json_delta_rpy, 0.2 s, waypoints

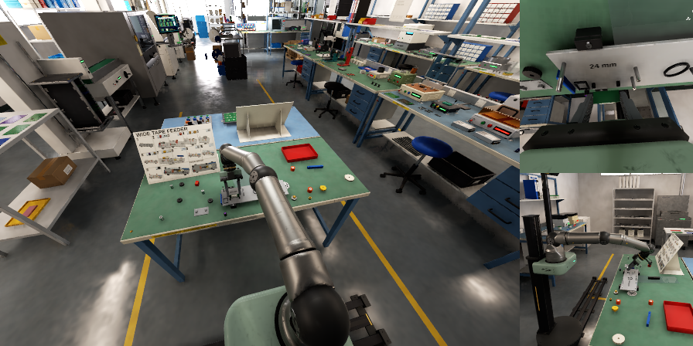R 600 139 863, -67 -1 -74, 1 -100 0, 49. Base. Camera 13 132 1565, 70 -16 -70, -22 -98 0

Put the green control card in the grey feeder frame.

{"arm": {"position": {"x": 2.3, "y": -1.3, "z": -5.3}, "rotation": {"roll": 0.4, "pitch": -0.6, "yaw": 0.0}, "grip": 0.35}}
